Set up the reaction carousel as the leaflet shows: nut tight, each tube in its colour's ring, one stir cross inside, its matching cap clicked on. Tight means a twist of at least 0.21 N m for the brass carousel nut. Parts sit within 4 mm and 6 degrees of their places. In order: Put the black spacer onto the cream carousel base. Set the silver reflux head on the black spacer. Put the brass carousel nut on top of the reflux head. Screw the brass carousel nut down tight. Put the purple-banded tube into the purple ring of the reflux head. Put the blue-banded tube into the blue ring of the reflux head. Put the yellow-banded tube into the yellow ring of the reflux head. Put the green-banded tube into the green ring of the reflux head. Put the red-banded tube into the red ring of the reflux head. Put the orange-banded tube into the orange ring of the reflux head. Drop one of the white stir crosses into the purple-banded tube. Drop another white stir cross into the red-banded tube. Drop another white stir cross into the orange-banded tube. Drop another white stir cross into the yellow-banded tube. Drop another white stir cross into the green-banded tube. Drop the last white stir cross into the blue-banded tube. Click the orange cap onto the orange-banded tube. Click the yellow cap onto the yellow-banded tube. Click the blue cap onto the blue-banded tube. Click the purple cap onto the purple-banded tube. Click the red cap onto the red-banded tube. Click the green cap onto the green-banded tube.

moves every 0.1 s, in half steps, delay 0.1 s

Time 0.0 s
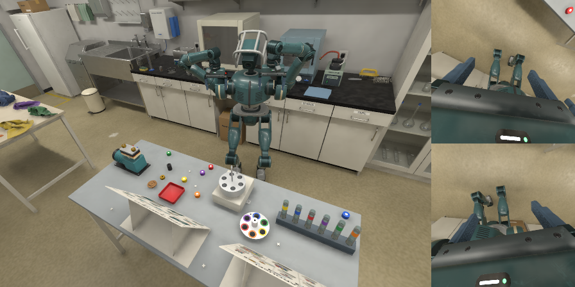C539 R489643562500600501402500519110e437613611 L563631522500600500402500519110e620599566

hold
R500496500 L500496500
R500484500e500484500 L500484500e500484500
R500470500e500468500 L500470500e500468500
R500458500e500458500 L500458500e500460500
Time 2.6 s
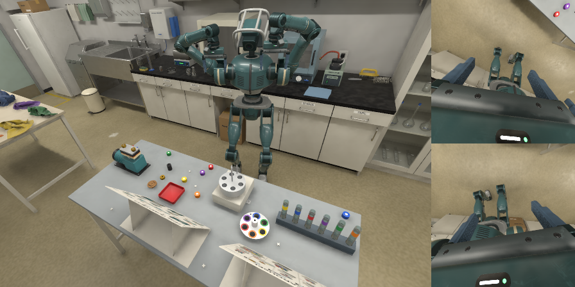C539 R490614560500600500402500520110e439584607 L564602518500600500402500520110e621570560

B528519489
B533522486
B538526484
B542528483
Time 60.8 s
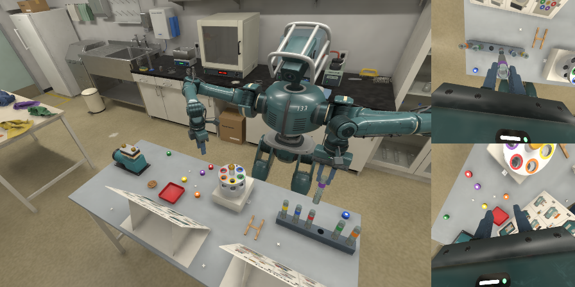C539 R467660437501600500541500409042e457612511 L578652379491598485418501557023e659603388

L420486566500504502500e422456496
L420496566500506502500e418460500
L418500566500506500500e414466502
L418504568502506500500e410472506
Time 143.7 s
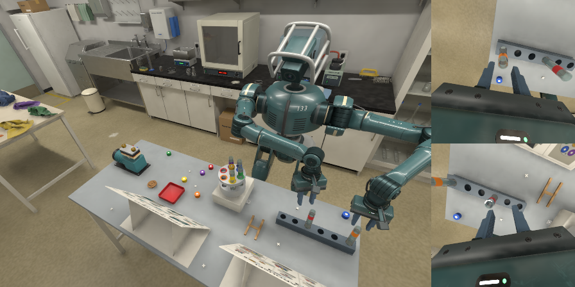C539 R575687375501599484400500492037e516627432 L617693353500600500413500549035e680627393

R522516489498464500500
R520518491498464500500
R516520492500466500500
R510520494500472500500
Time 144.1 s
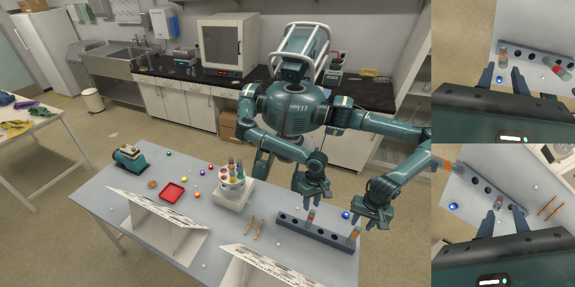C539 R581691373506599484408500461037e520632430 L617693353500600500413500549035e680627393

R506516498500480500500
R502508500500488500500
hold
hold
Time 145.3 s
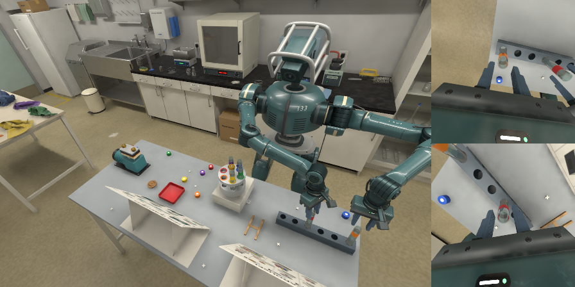C539 R584704373509599485414500449037e523639430 L617693353500600500413500549035e680627393

R500500500500500500481
hold
R500500500
hold
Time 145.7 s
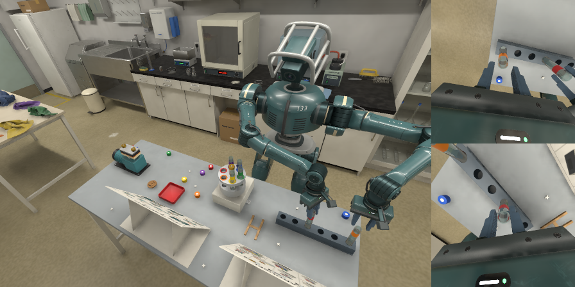C539 R584704373509599485414500449023e523639430 L617693353500600500413500549035e680627393

hold
hold
R500496500500500500492
R500476500
R498452500
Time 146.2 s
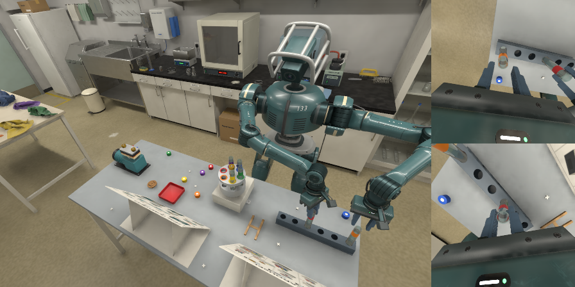C539 R584702373509599485414500449023e523638430 L617693353500600500413500549035e680627393

R494430502500504500500
R484416506500510500500
R456418513500516500500
R429426520500520500500
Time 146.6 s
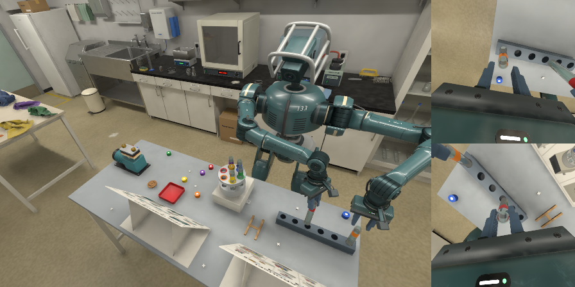C539 R581687374508598485411500454023e520631430 L617693353500600500413500549035e680627393

R413436524500522500500
R407442527500524498500
R405446529502524500500
R405446529502524500500
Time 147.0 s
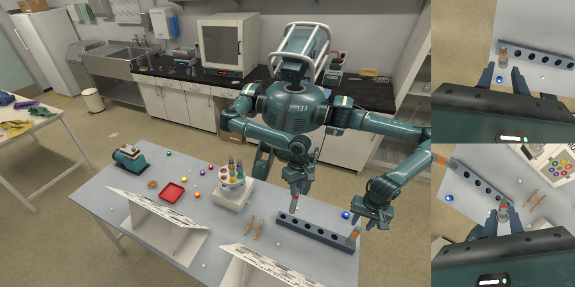C539 R560672380505598483404500471023e499620438 L617693353500600500413500549035e680627393

R409446534502524500500
R409446538500524500500
R413444544500524500500
R415444550502524500500
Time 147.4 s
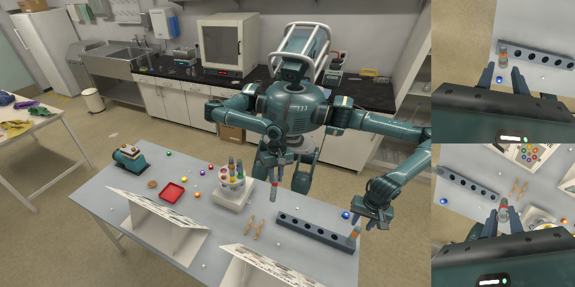C539 R540659388502598482401500489023e484614449 L617693353500600500413500549035e680627393

R418446554502522500500e444470564
R422446558502522500500
R426446564502524500500
R428448570500524500500
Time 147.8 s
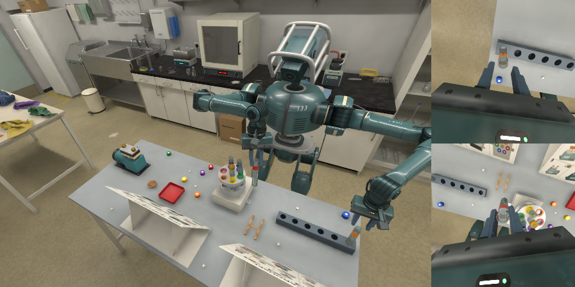C539 R525649399500598482400500504023e475610460 L617693353500600500413500549035e680627393

R432448574500524500500
R436450576502524500500
R436460580502524500500e468492581
R436474584502522500500e468500587
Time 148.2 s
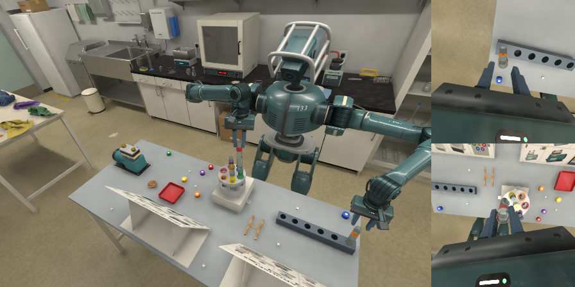C539 R510638416496598482402500522023e466607477 L617693353500600500413500549035e680627393

R438508580502522500500e466520587
R444544570502524500500
R461576551502524500500
R477590529500522500500
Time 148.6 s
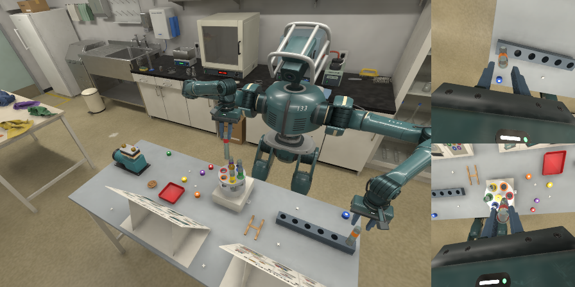C539 R498642432493598483408500539023e458611496 L617693353500600500413500550035e680628393

R490582514500516500500
R496560506500512498500
R500532502
R500510500500502500500
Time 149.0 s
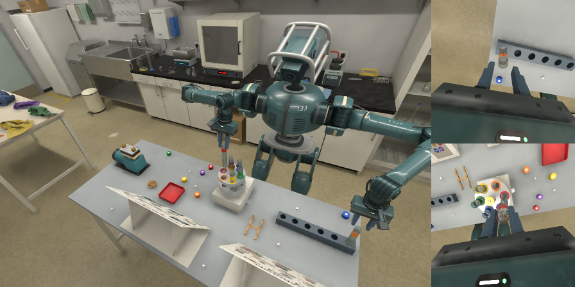C539 R495658435492598485413501549023e455619502 L617693353500600500413500549035e680627393

hold
hold
R490504490
R483510482
R488512488e502498496
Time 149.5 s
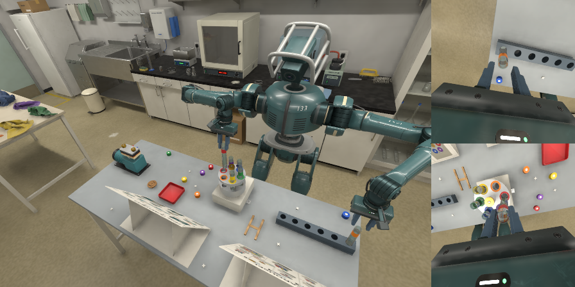C539 R495659434492598484413500549023e455620502 L617693353500600500413500549035e680627393

R496512496
R500510500
R500510502
R500510500
